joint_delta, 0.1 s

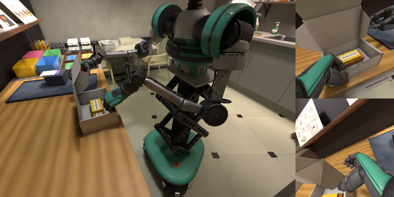R joints 17 45 -14 100 85 -30 38, 573 -191 975, 24 91 -34, 97 -26 1, 59, tips 15 9 124, 21 83 125, 4 83 125, -13 84 122, -28 86 109. L joints 16 17 -30 118 17 -73 44, 458 6 883, -1 -42 -91, -100 5 -2, 0, tips 16 -44 122, 19 -55 124, 5 -56 123, -13 -55 121, -27 -55 109. Torso joints 279. Base. Camera 545 564 1291, -37 -74 -57, -90 44 0

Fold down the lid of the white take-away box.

R462543530524568447412492t500504500i500498500m500498500r500497500l500497500 L498500498493501502498500t493476487i500520491m500506498r501503499l500500500 B500500500
